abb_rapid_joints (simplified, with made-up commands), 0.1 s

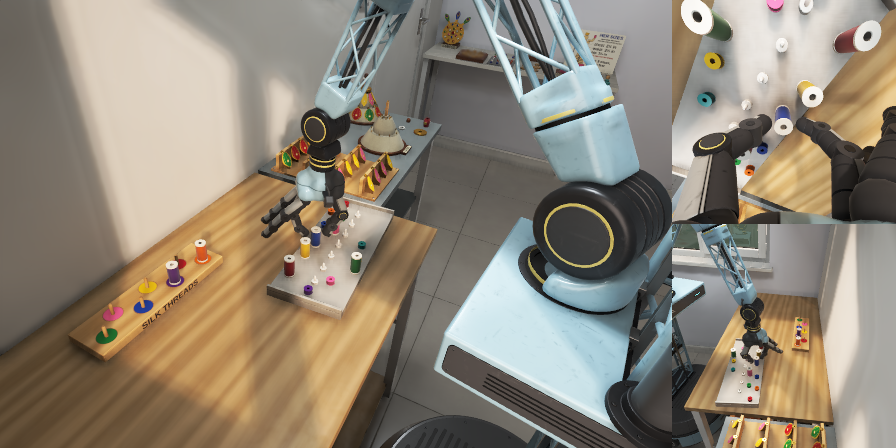R joints 17 37 11 121 -12 21 -43, 607 -72 70, 3 3 -100, 70 71 4, 32, tips 0 -29 176, 30 124 157, 0 27 178, -30 122 159. Torso joints 545. Camera 94 637 713, 44 -69 -58, -81 -58 6
MoveAbsJ [17.4,37.4,10.6,121.3,-12.5,21.1,-42.7], v10, fine, tool0;
g_MoveTo 32.5;
Set_thumb [0.0,-28.9,175.8];
Set_index [30.3,124.1,157.0];
Set_middle [0.0,26.9,178.1];
Set_ring [-30.3,122.4,159.1];
Set_torso [544.9];

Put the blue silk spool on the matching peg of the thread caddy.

g_MoveTo 23.4;
Set_thumb [0.0,-23.9,175.8];
Set_index [30.3,123.7,157.3];
Set_middle [0.0,21.9,178.1];
Set_ring [-30.3,124.4,157.1];
